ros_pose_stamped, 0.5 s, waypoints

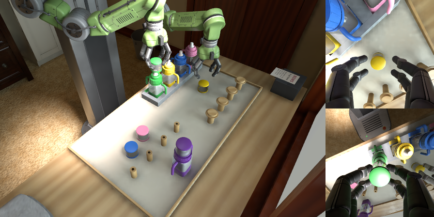R 365 -25 209, 0 0 -100, 34 94 0, 29, tips 19 -23 145, 18 23 145, -18 23 145, -18 -23 145. L 494 172 99, -1 1 -100, 64 77 0, 56, tips 18 36 147, 18 -36 147, -18 -36 147, -18 36 147. Base. Camera 883 -626 760, -43 54 -72, 78 62 0
right_pose: {position: {x: 0.3648, y: -0.0254, z: 0.2094}, orientation: {x: 0.174, y: 0.985, z: 0.000, w: 0.002}}
right_gripper: {position: 0.0293}
right_thumb: {thumb_x: 0.0187, thumb_y: -0.0228, thumb_z: 0.1452}
right_index: {index_x: 0.0184, index_y: 0.0225, index_z: 0.1453}
right_middle: {middle_x: -0.0184, middle_y: 0.0230, middle_z: 0.1453}
right_ring: {ring_x: -0.0184, ring_y: -0.0227, ring_z: 0.1453}
left_pose: {position: {x: 0.4939, y: 0.1716, z: 0.0986}, orientation: {x: -0.341, y: -0.940, z: -0.002, w: 0.006}}
left_gripper: {position: 0.0559}
left_thumb: {thumb_x: 0.0184, thumb_y: 0.0359, thumb_z: 0.1469}
left_index: {index_x: 0.0184, index_y: -0.0361, index_z: 0.1466}
left_middle: {middle_x: -0.0184, middle_y: -0.0360, middle_z: 0.1465}
left_ring: {ring_x: -0.0184, ring_y: 0.0361, ring_z: 0.1468}
base: {forward: 0.0000, left: 0.0000, turn_left: 0.000}

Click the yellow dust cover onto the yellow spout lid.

right_pose: {position: {x: 0.3570, y: -0.0222, z: 0.2071}, orientation: {x: 0.169, y: 0.986, z: 0.000, w: -0.001}}
right_gripper: {position: 0.0146}
right_thumb: {thumb_x: 0.0183, thumb_y: -0.0029, thumb_z: 0.1372}
right_index: {index_x: 0.0184, index_y: -0.0055, index_z: 0.1332}
right_middle: {middle_x: -0.0184, middle_y: -0.0058, middle_z: 0.1327}
right_ring: {ring_x: -0.0184, ring_y: 0.0061, ring_z: 0.1327}
left_pose: {position: {x: 0.5042, y: 0.1577, z: 0.0749}, orientation: {x: -0.336, y: -0.942, z: -0.002, w: 0.000}}
left_gripper: {position: 0.0557}
left_thumb: {thumb_x: 0.0184, thumb_y: 0.0356, thumb_z: 0.1469}
left_index: {index_x: 0.0184, index_y: -0.0360, index_z: 0.1466}
left_ring: {ring_x: -0.0184, ring_y: 0.0358, ring_z: 0.1468}
